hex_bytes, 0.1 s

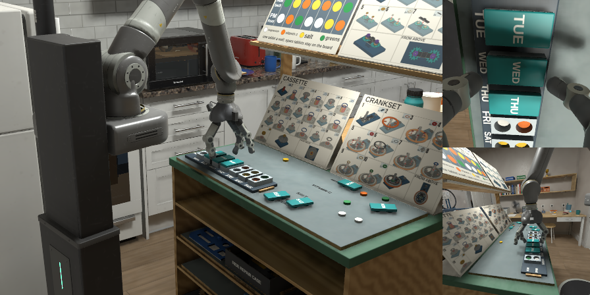R 12 623 1824, -2 100 -2, 83 2 56, 73, tips 0 -51 176, 30 94 176, 0 45 178, -30 95 176. Base. Camera 702, 0 32 95, 100 0 0

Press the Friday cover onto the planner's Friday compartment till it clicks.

6E27F57F27FD8018396C780081880180084D7CD80080C8038008737C0800800800
